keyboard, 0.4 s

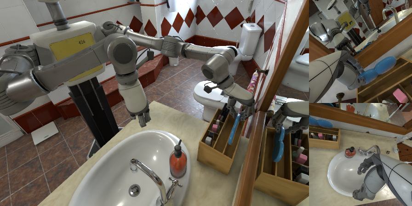R -95 375 418, -19 85 49, 30 52 -80, 65, tips 12 10 134, 26 91 136, 7 91 135, -11 43 71. L 300 494 460, 11 99 -7, -82 13 56, 7, tips 16 -37 134, 25 -59 135, 7 -60 135, -11 -55 131. Camera 686, -7 64 77, 99 11 0

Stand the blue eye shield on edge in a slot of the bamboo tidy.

L> d6 f8 s4 k1 l2 x7
